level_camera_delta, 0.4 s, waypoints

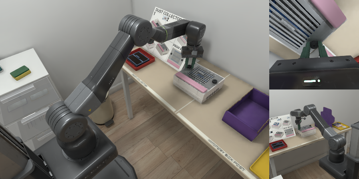R 274 670 823, 0 100 0, -100 0 8, 24. Camera 765, -5 72 70, 100 7 0

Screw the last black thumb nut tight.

R500500499500500500510
